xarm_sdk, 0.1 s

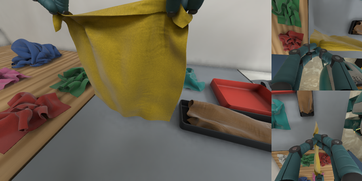R 343 -55 264, 0 0 -100, -96 29 0, 0, tips 0 -7 146, 12 1 145, -12 5 147. L 395 121 264, 0 0 -100, -28 -96 0, 0, tips 0 4 146, 12 -8 148, -12 -2 145. Base. Head 0 38. Camera 194 0 248, 79 0 -62, 0 -100 0
right.set_servo_cartesian([343.3, -54.6, 263.6, 180.0, -0.2, -107.2])
right.set_gripper_position(0)
right.move_thumb(0.0, -6.5, 145.6)
right.move_index(11.5, 1.0, 145.1)
right.move_middle(-11.5, 4.5, 147.4)
left.set_servo_cartesian([395.4, 120.7, 263.5, 179.8, 0.1, -16.4])
left.set_gripper_position(0)
left.move_thumb(0.0, 4.3, 145.8)
left.move_index(11.5, -8.3, 147.6)
left.move_middle(-11.5, -1.8, 145.4)
base.move(0.0, 0.0, 0.0)
head.move(0.1, 38.0)

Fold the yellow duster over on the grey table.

right.set_servo_cartesian([340.5, -54.6, 264.9, 179.5, -0.4, -107.1])
right.set_gripper_position(4)
right.move_thumb(0.0, 6.0, 139.6)
right.move_index(11.5, -4.8, 142.2)
right.move_middle(-11.5, -7.6, 141.9)
left.set_servo_cartesian([392.4, 121.7, 264.5, 179.8, 0.3, -16.5])
left.move_thumb(0.0, -9.8, 138.7)
left.move_index(11.5, 5.4, 141.8)
left.move_middle(-11.5, 5.2, 142.0)
